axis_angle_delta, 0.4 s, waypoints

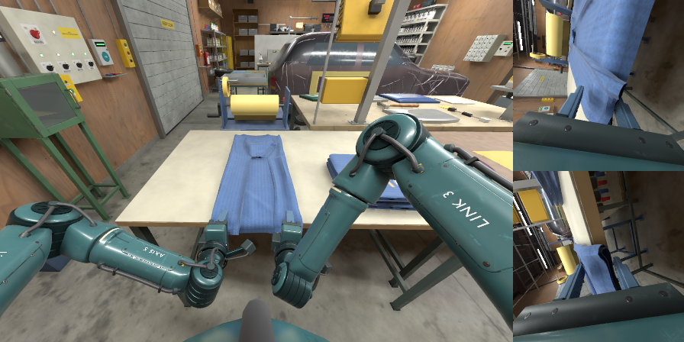R 449 -98 820, 93 -15 -34, -33 6 -94, 53. L 453 98 818, 94 -1 -35, -35 1 -94, 53. Base. Head 0 36. Camera 117 0 1259, 81 0 -59, 0 -100 0

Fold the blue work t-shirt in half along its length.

right position: -3.0 0.1 1.5; rotation: -0.99 0.09 0.10 0.5; gripper: 2.3
left position: -3.1 0.0 1.6; rotation: 0.06 0.79 0.62 0.1; gripper: 2.4
base: 0.0 0.0 0.0
